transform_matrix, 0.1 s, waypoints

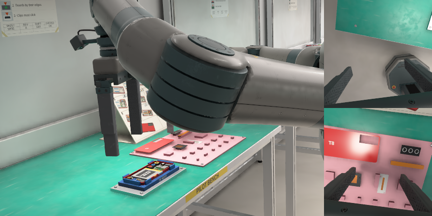R 604 -425 66, 0 0 -100, -33 -94 0, 108. L 529 320 247, 0 0 -100, 0 -100 0, 128. Camera 233 1052 476, 27 -94 -22, -96 -26 -7
right matrix: 0.943 -0.333 -0.003 0.604 -0.333 -0.943 0.003 -0.425 -0.004 -0.002 -1.000 0.066; gripper: 0.108
left matrix: 1.000 0.000 -0.002 0.529 0.000 -1.000 0.000 0.320 -0.002 0.000 -1.000 0.247; gripper: 0.128

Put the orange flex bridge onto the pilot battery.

right matrix: 0.943 -0.334 -0.003 0.601 -0.334 -0.943 -0.001 -0.502 -0.003 0.002 -1.000 0.054
left matrix: 1.000 0.000 -0.001 0.529 0.000 -1.000 0.001 0.321 -0.001 -0.001 -1.000 0.246
